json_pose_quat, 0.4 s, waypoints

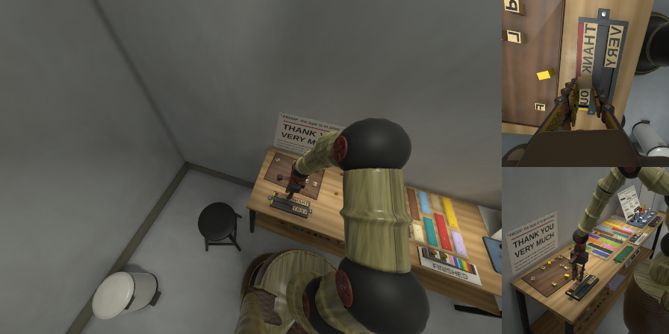R 475 102 82, 2 0 -100, -100 -5 -2, 25. Base. Camera 45 212 960, 53 14 -84, 26 -96 0
{"arm": {"position": [0.475, 0.102, 0.082], "rotation": [0.007, -0.724, 0.690, -0.006], "gripper": 0.025}, "base": [0.000, 0.000, 0.000]}

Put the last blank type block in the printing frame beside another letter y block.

{"arm": {"position": [0.424, 0.090, 0.070], "rotation": [0.004, -0.682, 0.731, 0.000], "gripper": 0.016}}
